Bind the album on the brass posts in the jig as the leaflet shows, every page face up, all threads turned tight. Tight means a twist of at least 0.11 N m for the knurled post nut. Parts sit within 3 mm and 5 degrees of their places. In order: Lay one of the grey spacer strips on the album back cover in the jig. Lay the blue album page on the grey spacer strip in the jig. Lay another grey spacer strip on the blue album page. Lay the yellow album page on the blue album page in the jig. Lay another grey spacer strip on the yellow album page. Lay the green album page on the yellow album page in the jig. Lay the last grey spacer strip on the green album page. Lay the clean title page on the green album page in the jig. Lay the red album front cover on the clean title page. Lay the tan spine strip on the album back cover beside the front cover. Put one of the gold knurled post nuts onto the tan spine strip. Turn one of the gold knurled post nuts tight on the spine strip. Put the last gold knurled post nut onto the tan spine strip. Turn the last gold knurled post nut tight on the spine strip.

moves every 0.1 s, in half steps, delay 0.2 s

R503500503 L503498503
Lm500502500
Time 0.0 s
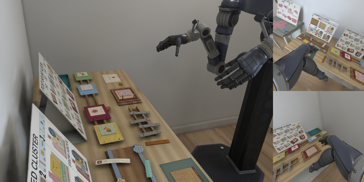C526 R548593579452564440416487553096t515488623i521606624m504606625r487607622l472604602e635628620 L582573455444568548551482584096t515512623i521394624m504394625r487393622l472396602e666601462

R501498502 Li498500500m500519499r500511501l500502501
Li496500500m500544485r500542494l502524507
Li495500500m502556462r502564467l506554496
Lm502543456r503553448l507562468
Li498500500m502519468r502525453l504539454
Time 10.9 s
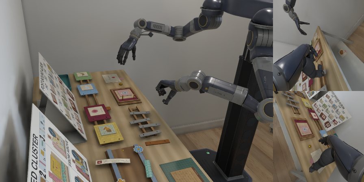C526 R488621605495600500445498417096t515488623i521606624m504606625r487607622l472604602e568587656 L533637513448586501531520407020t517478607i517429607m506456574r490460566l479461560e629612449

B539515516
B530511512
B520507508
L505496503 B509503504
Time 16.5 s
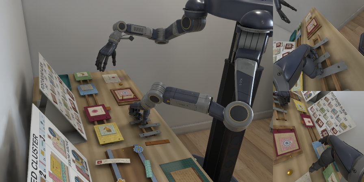C526 R466621581495600500450498414096t515488623i521606624m504606625r487607622l472604602e546587640 L512653491487599495539500408008t517471606i518440608m506456573r490460564l479461558e594606433

hold
Lm500500497r500499498
Lm500500497l500499499
hold
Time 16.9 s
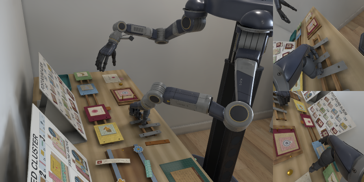C526 R466621581495600500450498414096t515488623i521606624m504606625r487607622l472604602e546587640 L512653491487599495539500408008t518470606i518440608m506456569r490460561l479461555e594606433

L503500500r499499499l500499499
L503494500
L501486502
L501482502
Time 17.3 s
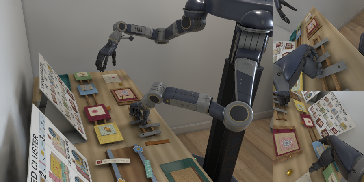C526 R466621581495600500450498414096t515488623i521606624m504606625r487607622l472604602e546587640 L512653491487599495539500408007t518470606i518439608m506456566r490459560l479460554e594606433

L503478500
L503468497
L501458504
L496458522e469478492
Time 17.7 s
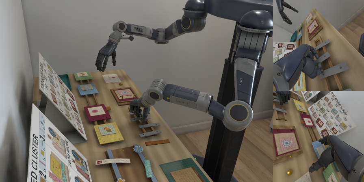C526 R466621581495600500450498414096t515488623i521606624m504606625r487607622l472604602e546587640 L512648491487599495539500408007t518470607i518439608m506456566r490459560l479460554e593605432

L490466546500502497500
L481482572502504496500
L477496592502504496500
L473500600502504499500
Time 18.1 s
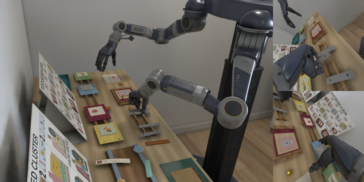C526 R466621581495600500450498414096t515488623i521606624m504606625r487607622l472604602e546587640 L509641500489599495538500407007t518470607i518439608m506456566r490459560l479460554e584601433

L475500599502506499500e429484549
L475500593502504499500e433482551
L480502584502504499500e443486553
L484506567e459492547
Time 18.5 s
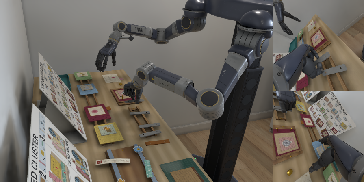C526 R466621581495600500450498414096t515488623i521606624m504606625r487607622l472604602e546587640 L503642522491600496535499406007t518470607i518439608m506456566r490459560l479460554e568598444

L488510553
L490512540503500500500
L494510529
L499506514
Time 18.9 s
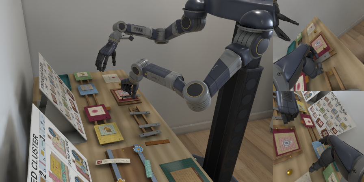C526 R466621581495600500450498414096t515488623i521606624m504606625r487607622l472604602e546587640 L500643534492600497533499406007t518470607i518439608m506456566r490459560l479460554e562597451

hold
hold
hold
Lt498498499r500499499
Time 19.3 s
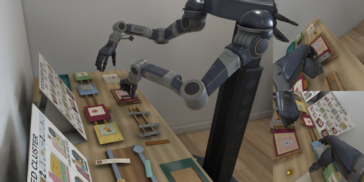C526 R466621581495600500450498414096t515488623i521606624m504606625r487607622l472604602e546587640 L499645537492600497533500406007t518470607i518439608m506456566r490459560l479460554e560597455

hold
L502498499
hold
hold
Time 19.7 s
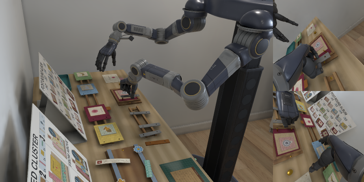C526 R466621581495600500450498414096t515488623i521606624m504606625r487607622l472604602e546587640 L499645537492600497533500406007t517470607i518439608m506456566r490458559l479460554e561597455

L498498513
L494496527
L492496533500500497500
L491496532
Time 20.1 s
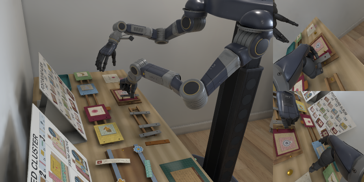C526 R466621581495600500450498414096t515488623i521606624m504606625r487607622l472604602e546587640 L498644540492600497533500406007t517470607i518439608m506456566r490458559l479460554e559596457

L494502521502500499500
L499508508
L503508500
hold
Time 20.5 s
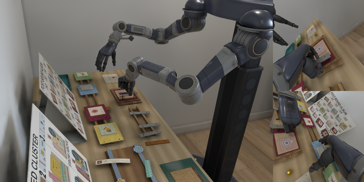C526 R466621581495600500450498414096t515488623i521606624m504606625r487607622l472604602e546587640 L496645545494600498533500406007t517470607i518439608m506456566r490458559l479460554e556595461

hold
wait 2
L503498500503498500500
L503500500504496499500l500500499
L502500499504496499500t500499498m500499499r500500499
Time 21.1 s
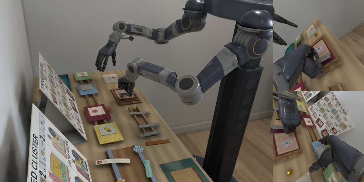C526 R466621581495600500450498414096t515488623i521606624m504606625r487607622l472604602e546587640 L496646545494600498533501406007t517470607i518439608m506456566r490458559l479460554e557596461

L502502499
L503502500502500499500
L503502500
L503504500i500504498
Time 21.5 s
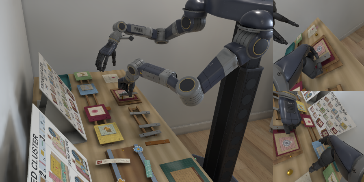C526 R466621581495600500450498414096t515488623i521606624m504606625r487607622l472604602e546587640 L496646545494600501536503407008t517470606i518439608m506455566r490458558l478460553e557597461

L503504500t499500499m500501501r500500501
L503504497
L503504497l501500501
L502506499
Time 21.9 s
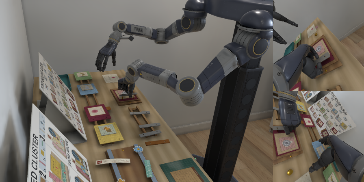C526 R466621581495600500450498414096t515488623i521606624m504606625r487607622l472604602e546587640 L496647545495600501535503406008t517470606i518440608m506456566r490458559l478460553e558597462

L502506499t500499500
hold
hold
L502500499
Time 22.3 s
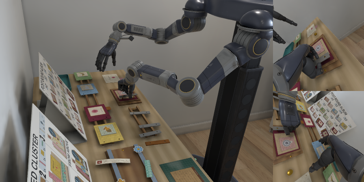C526 R466621581495600500450498414096t515488623i521606624m504606625r487607622l472604602e546587640 L496649545495600501535503406008t517471606i518440608m506456566r490458559l479460554e558598462

hold
hold
L503508500e497498500
L503516500e498500501
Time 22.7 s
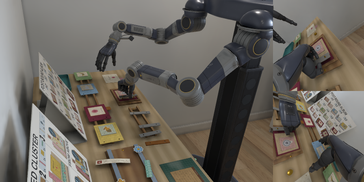C526 R466621581495600500450498414096t515488623i521606624m504606625r487607622l472604602e546587640 L496649545495600501535503406008t517471606i518440608m506456566r490458559l479460554e558598462

L503518497
L504514499
L503512500
L502508499
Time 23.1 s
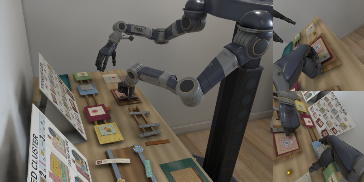C526 R466621581495600500450498414096t515488623i521606624m504606625r487607622l472604602e546587640 L496652545495600501535503406008t517471606i518440608m506456566r490458559l479460554e558598462

L502504499
hold
hold
L502498499
